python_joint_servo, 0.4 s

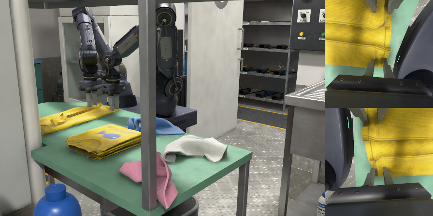R joints -12 22 25 125 -32 52 -42, 305 -68 877, 0 0 -100, 97 22 0, 23. L joints -10 21 33 129 -33 52 -10, 273 60 877, 0 0 -100, -98 -21 0, 23. Torso joints 436. Base. Camera 1189 1248 1267, -70 -67 -26, -69 72 0
right.servo_j([-0.214, 0.383, 0.440, 2.183, -0.567, 0.915, -0.734])
right.gripper.move(0.023)
left.servo_j([-0.177, 0.367, 0.576, 2.259, -0.584, 0.912, -0.170])
left.gripper.move(0.023)
torso.move(0.436)
base.move(0.000, 0.000, 0.000)

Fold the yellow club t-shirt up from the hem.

right.servo_j([-0.208, 0.393, 0.435, 2.174, -0.573, 0.913, -0.741])
right.gripper.move(0.016)
left.servo_j([-0.168, 0.372, 0.570, 2.255, -0.590, 0.909, -0.180])
left.gripper.move(0.016)
